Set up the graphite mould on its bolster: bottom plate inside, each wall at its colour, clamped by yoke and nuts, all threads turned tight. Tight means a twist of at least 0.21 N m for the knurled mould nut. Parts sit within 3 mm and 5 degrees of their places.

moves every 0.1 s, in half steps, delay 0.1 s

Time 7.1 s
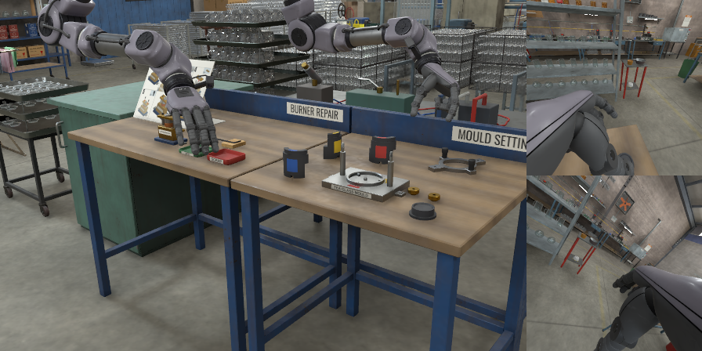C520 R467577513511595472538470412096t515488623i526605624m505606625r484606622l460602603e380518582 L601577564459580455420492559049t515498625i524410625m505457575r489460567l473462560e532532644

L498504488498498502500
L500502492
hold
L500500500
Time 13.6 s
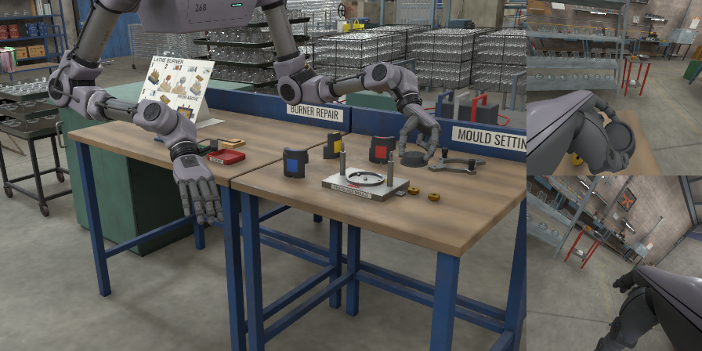C520 R467615513511596472538470412096t515488623i526605624m505606625r484606622l460602603e379555581 L591596568462579452416492553031t514486624i523423626m505456564r488459557l473461552e523571656

L455434590500488502500
L449460600500488502500m500499499r500499499l500499499
L447496602500488502500
L447532598500488502500
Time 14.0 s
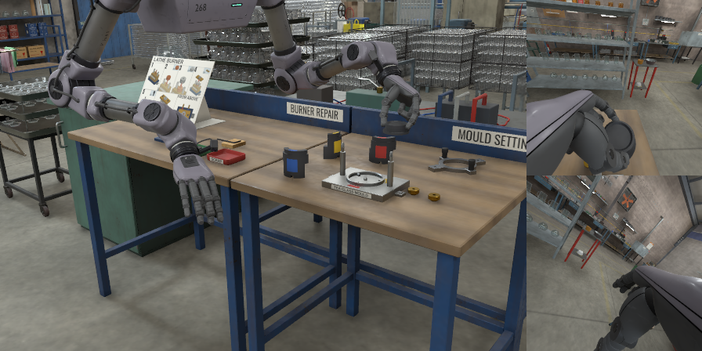C520 R467615513511596472538470412096t515488623i526605624m505606625r484606622l460602603e379555581 L581584587467579448411492545032t514486624i523423626m505455563r488458556l472460551e520561687

L455564584498488500500
L462586567498490500500
L470598553500492500500
L477602541500494500500
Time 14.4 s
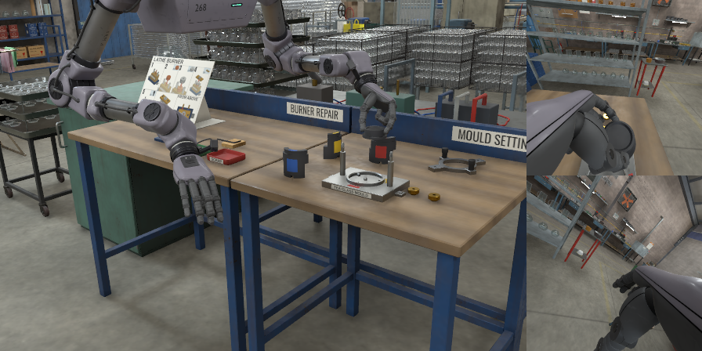C520 R467615513511596472538471412096t515488623i526605624m505606625r484606622l460602603e379555581 L572598603471579446408492538032t514486624i523423626m505455562r488457555l472460551e508553701

L487594526
L493576516500498500500
L496554508
L498534504
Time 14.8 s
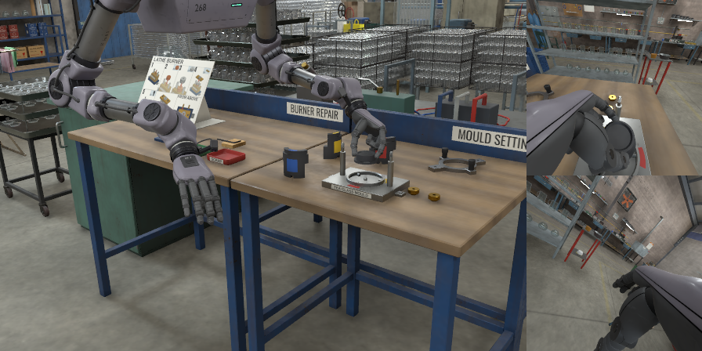C520 R467615513511595472538470412096t515488623i526605624m505606625r484606622l460602603e380555582 L570616608472578445407492536032t514486624i523423626m505455562r488457555l472460551e501556697

L500520502
L500512502
hold
L500502500
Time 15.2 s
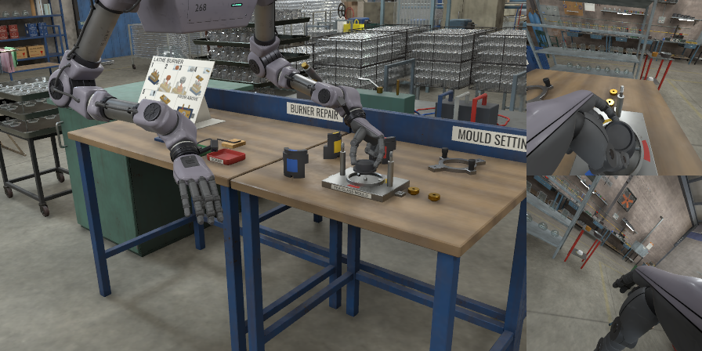C520 R467615513511595472538470412096t515488623i526605624m505606625r484606622l460602603e380555582 L569620609472578445407492536032t514486624i523423626m505455562r488457555l472460551e500557695

hold
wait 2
L502502498
L504506494502498500500
L504512494
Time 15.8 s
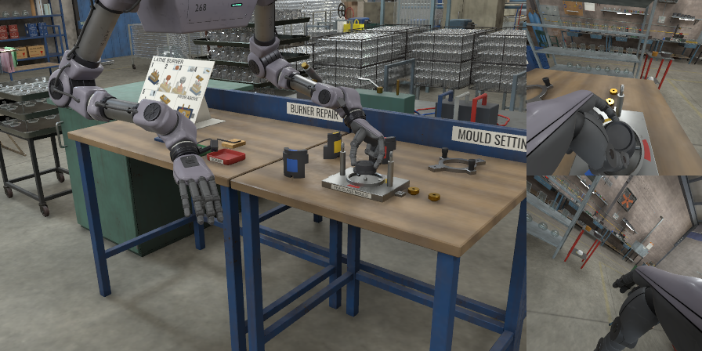C520 R467615513511596472538470412096t515488623i526605624m505606625r484606622l460602603e380555582 L570621608472579445407492536032t514486624i523423626m505455562r488457555l472460551e500558694

L504516496
L502520500
L500522502
L500520500
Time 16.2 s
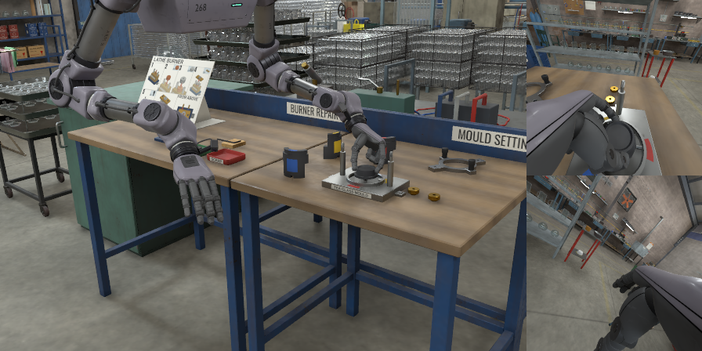C520 R467615513511595472538470412096t515488623i526605624m505606625r484606622l460602603e380555582 L570625608473579445407492535032t514486624i523423626m505455562r488457555l472460551e499560691

L500518500
L500512500
hold
hold
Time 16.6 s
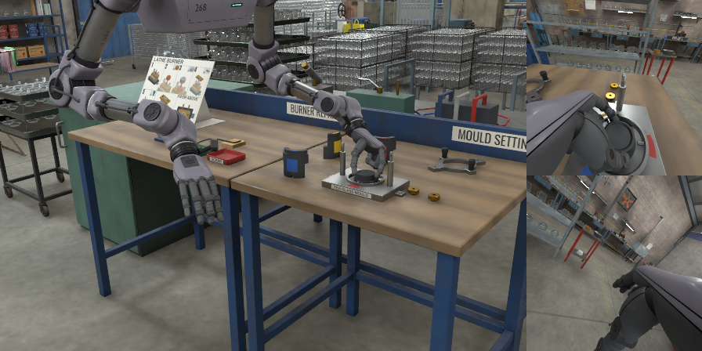C520 R467615513511595472538470412096t515488623i526605624m505606625r484606622l460602603e380555582 L570628608473579445407492535032t514486624i523423626m505455562r488457555l472460551e499561690

Lt503486498i499515497
Lt501495500i500505500
L500500500t500501500i500499500
hold
Li500499500
Lt500501500i500499500
Lt500503500i500497500
Lt500506500i501494500m500501503r500501503l500501502
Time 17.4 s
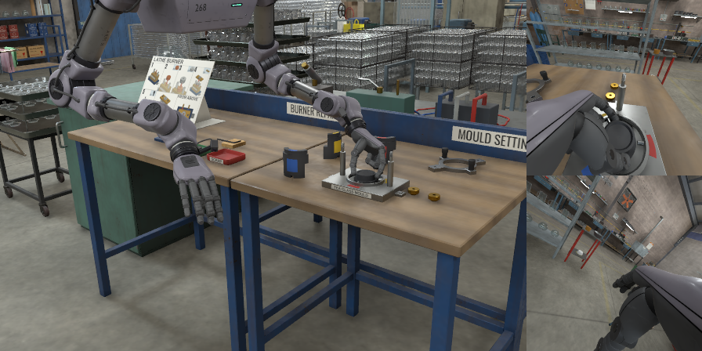C520 R467615513511595472538470412096t515488623i526605624m505606625r484606622l460602603e380555582 L570628608473579445407492535037t514489624i524420626m505455562r488457555l472460551e499561690

Lt500504500i500495500m500502507r500501505l500501504
Lt500502500i500498500m500502507r500501506l500501505
Lm500501507r500501506l500501505
Lm500500505r500501505l500501504
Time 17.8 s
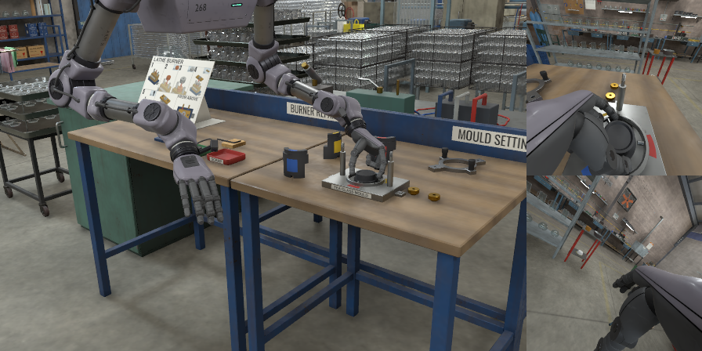C520 R467615513511595472538470412096t515488623i526605624m505606625r484606622l460602603e380555582 L570628608473579445407492535041t514492624i524415626m505457570r489459562l473461556e499561690

L500496500r500501504l500501504
L500482500m500499502
L500464500
L500444500m500500501
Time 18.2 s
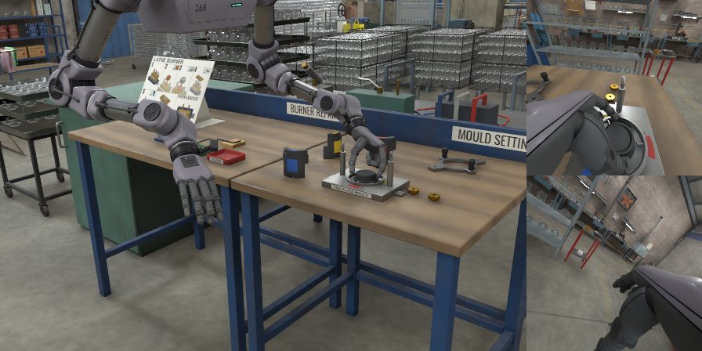C520 R467615513511596472538470412096t515488623i526605624m505606625r484606622l460602603e380555582 L570624608473579445407492535042t514492624i524415626m505456574r489460566l473462559e499559692

L500430500
L500420500
L500414500
L502404500
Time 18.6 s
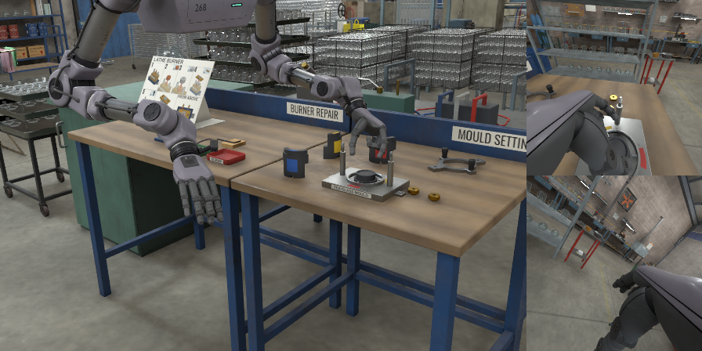C520 R467615513511596472538470412096t515488623i526605624m505606625r484606622l460602603e379555581 L570608608473579445407492535041t514492624i524415626m505457574r489460566l473462560e503553700

L502400500
L502408500
L500426500
L500448498
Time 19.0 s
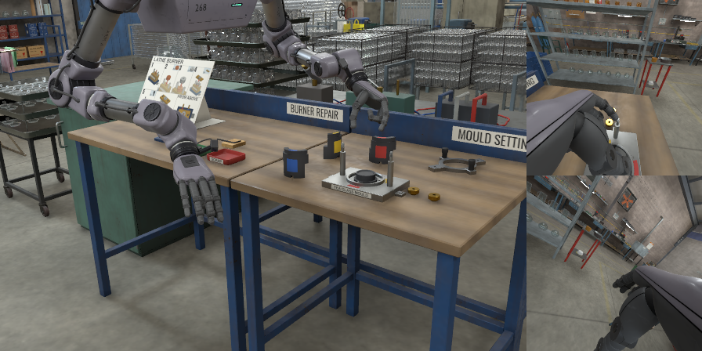C520 R468615513511596472538470412096t515488623i526605624m505606625r484606622l460602603e379555581 L570590608473579446407492535041t514492624i524415626m505457574r489460566l473462560e517539712

L498466498
hold
L500496500
L500500500
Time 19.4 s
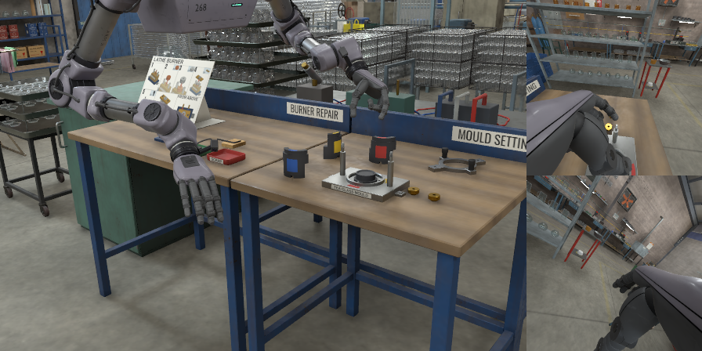C520 R467615513511596472538470412096t515488623i526605624m505606625r484606622l460602603e380555582 L570585608473579445407492535041t514492624i524415626m505457574r489460566l473462560e522533715

hold
hold
Lt501502500i500497500m500500504
Lt500508501i501490501m500497522
Lt500515500i502483500m500475542
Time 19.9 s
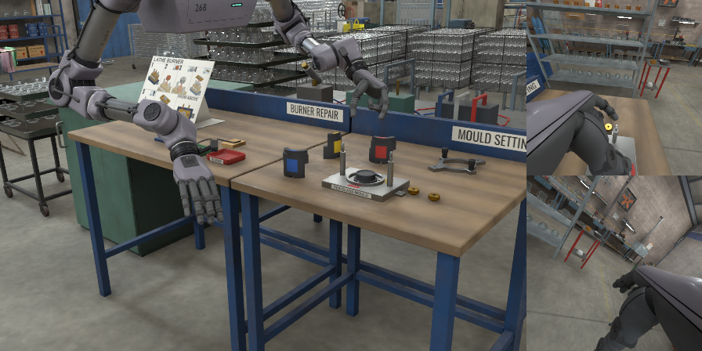C520 R467615513511595472538470412096t515488623i526605624m505606625r484606622l460602603e380555582 L570585608473579445407492535043t515493625i524414626m505457577r489460566l473462560e523532715

Lt500517499i502484499m500451544
Lt501512498i501490498m500442528
Lm500463508
Li500498499m500480500
